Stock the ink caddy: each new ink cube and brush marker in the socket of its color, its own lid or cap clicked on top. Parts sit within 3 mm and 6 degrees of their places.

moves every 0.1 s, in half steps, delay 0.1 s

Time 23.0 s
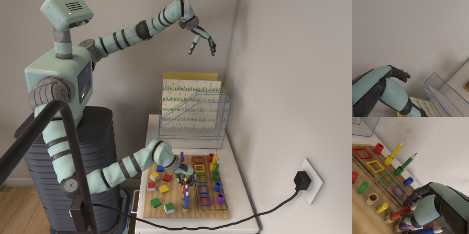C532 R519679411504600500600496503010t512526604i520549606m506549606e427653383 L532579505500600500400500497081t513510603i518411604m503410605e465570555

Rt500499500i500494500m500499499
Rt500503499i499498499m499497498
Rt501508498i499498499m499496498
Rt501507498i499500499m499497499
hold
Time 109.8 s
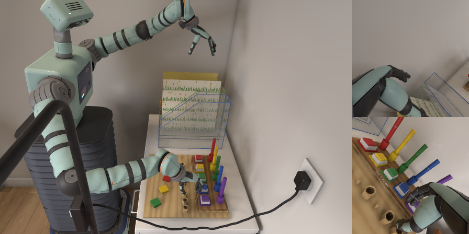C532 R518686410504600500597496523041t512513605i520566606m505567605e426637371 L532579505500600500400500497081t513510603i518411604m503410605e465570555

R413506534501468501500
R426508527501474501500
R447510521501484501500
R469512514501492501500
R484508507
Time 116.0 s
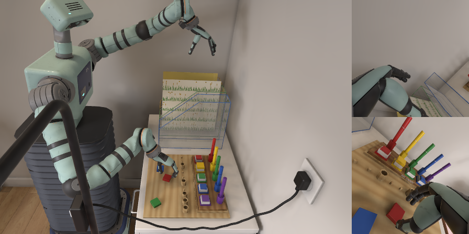C532 R501690434504600499594496467042t512512604i520566605m506567605e424660390 L533579505500600500400500497081t513510603i518411604m503410605e466570555

hold
R496500501
R497512503
R499524501t501504500i500497500m500498500
R499526501t501506500i500495500m500495500
R497522503i500494500
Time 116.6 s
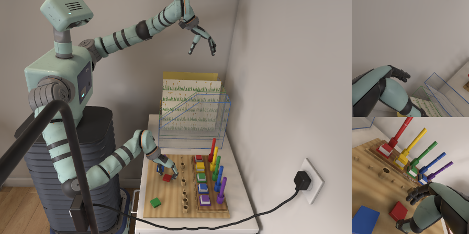C532 R500694434504600499594496467039t512514605i520565606m506566605e423660390 L532579505500600500400500497081t513510603i518411604m503410605e465570555

R497510503t500505500i500494500m500496500e501498499
R499500501t500504500i500494500m500496500e503496497
Rt500499500i500499500m500496500e503498500
Rm500496501
R499498501t500502499i499497499m499500500
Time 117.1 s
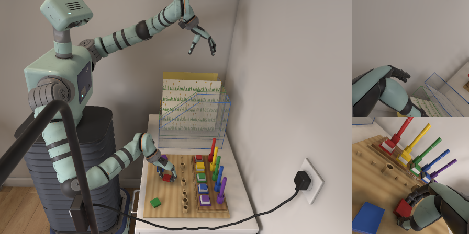C532 R500696434504600499594496467030t513517605i521559606m506560605e423660390 L532579505500600500400500497081t513510603i518411604m503410605e465570555

R506486506t501509499i499494499m500498499
R515474513499498499500t501515497i499492498m500495498
R534468529499492499500t501518496i499491498m500493498
R553468543501486499500
R569468553500478500500i499490498
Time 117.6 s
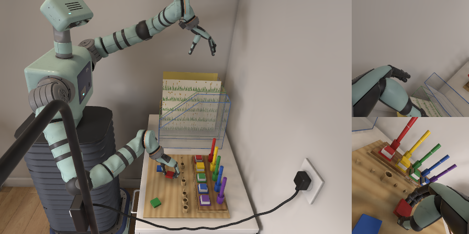C532 R506692438504600499596496471027t512519604i520558605m506559605e431659394 L532579505500600500400500497081t513510603i518411604m503410605e465570555

R577468559499474499500e577466533
R580466559500472497500t502517496
R580468559501472499500
R573476555501476499500
R563486550501482499500
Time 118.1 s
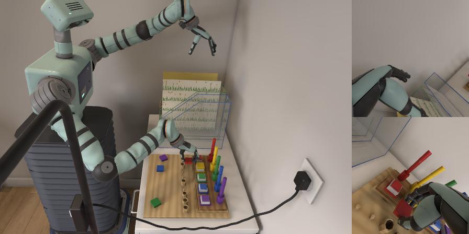C532 R529684454504600500600496495027t512519604i521558606m506559605e450649405 L533579505500600500400500497081t513510603i518411604m503410605e465570555

R545498534501488499500
R525506520500494497500
R508504509
R500498503
hold
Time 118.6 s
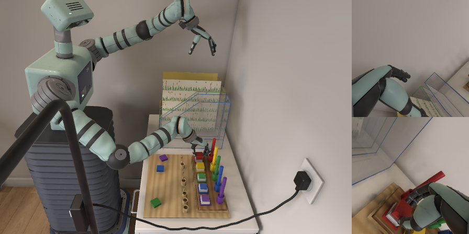C532 R538685460505600500600495503027t512519604i521558606m506559605e455647411 L533579505500600500400500497081t513510603i518411604m503410605e465570555

R497498500500498500500
hold
hold
R499508501501508501500
R499516501503512503500t502513497i499493498m500494498
